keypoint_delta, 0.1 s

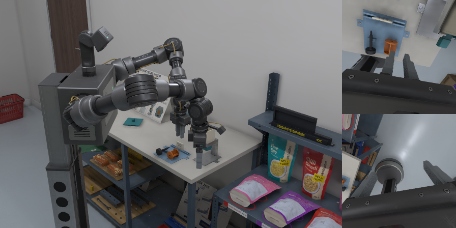R 109 749 1286, 0 100 0, -6 0 -100, 110. L 47 890 1766, 0 100 0, 67 0 -74, 22. Base. Camera 1854, 0 40 92, 100 0 0

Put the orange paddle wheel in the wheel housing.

R500500500 L476539502499500499499500499 B500500500
